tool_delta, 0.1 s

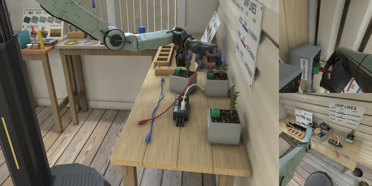R 318 447 1172, 7 47 -88, 100 -8 4, 2, tips 22 40 128, 25 67 130, 8 54 76, -14 52 68. Base. Camera 1385, -2 43 90, 100 5 0

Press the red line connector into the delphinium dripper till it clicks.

R504500504502499498498t504525486i505479486m500500500r500499500 B500500500
